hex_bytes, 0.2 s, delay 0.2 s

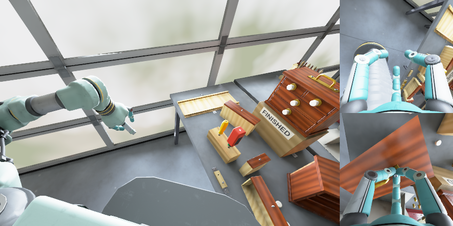R 638 509 154, 0 100 0, -5 0 100, 2, tips 0 -10 145, 6 4 144, -8 5 144. L -174 462 352, 20 95 24, 30 -29 91, 43, tips 0 30 147, 26 -15 147, -26 -15 147. Base. Head 13 47. Camera 1512, 0 73 68, 100 0 0

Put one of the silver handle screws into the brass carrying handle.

800800800800800800F3F8007D680E80E80D8027E5826801800800800800800800B23800800800800800800800800800800800800800800
